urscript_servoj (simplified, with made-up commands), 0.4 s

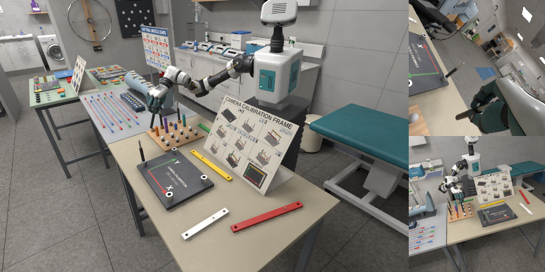R joints 20 55 123 44 -69 9, 533 -375 997, 35 -11 -93, 91 28 31, 4, tips 17 40 124, 22 59 123, 4 59 122, -10 40 66, -21 39 60. Torso joints 277. Base. Camera 1119 520 1466, -62 -59 -52, -67 74 -4
servoj([0.3413, 0.9557, 2.1437, 0.7725, -1.2020, 0.1597])
rq_move(245)
set_thumb([0.017, 0.040, 0.124])
set_index([0.022, 0.059, 0.123])
set_middle([0.004, 0.059, 0.122])
set_ring([-0.010, 0.040, 0.066])
set_little([-0.021, 0.039, 0.060])
set_torso([0.277])
set_base([0.000, 0.000, 0.0000])

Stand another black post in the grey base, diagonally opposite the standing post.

servoj([0.3441, 0.9515, 2.1375, 0.7733, -1.2021, 0.1540])
rq_move(255)
set_thumb([0.017, 0.055, 0.118])
set_index([0.021, 0.052, 0.120])
set_middle([0.005, 0.052, 0.118])
set_ring([-0.010, 0.040, 0.065])
set_little([-0.021, 0.039, 0.059])
set_base([-0.030, 0.003, 0.1868])
